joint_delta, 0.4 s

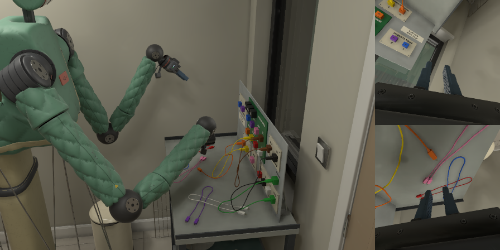R joints 32 17 -45 98 59 -85 -46, 698 87 113, -7 54 -84, -99 -13 0, 23. L joints 14 11 15 135 13 -104 17, 664 402 367, 72 8 -69, -30 93 -20, 24. Torso joints 913. Base. Camera 501 -1434 983, 8 90 -44, 99 -10 -2

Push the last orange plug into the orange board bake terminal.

R536509467415599450263500 L501500500501500499500500 T499 B500500500
